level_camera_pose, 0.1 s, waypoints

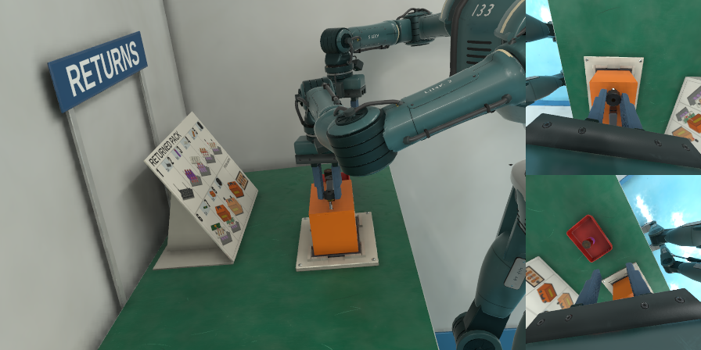R 151 383 1364, 0 100 0, 90 0 -44, 45. L 71 442 1072, 0 100 1, -95 0 32, 25. Base. Camera 593, -5 34 94, 99 15 0
R538596591500600500590500456045 L518610518500600501405500532025 B500500500

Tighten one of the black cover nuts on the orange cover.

L518611518500600501405500532015 B501501500
